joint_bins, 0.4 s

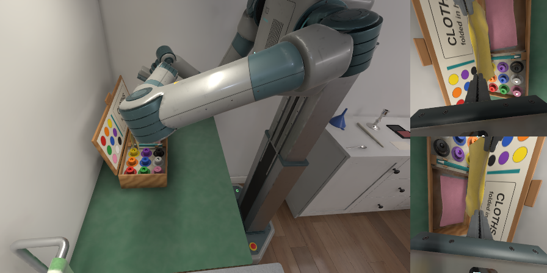R joints 11 15 -14 123 10 -101 -70, 571 -231 1004, 48 1 -88, 88 0 48, 2. L joints 68 9 -101 105 36 -88 12, 570 -57 1005, 49 0 -87, -87 0 -49, 2. Torso joints 938. Camera 429 639 1546, -17 -74 -65, -98 13 12

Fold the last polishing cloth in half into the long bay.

126 119 136 128 122 126 116 6 128 128 128 128 128 128 128 6 128
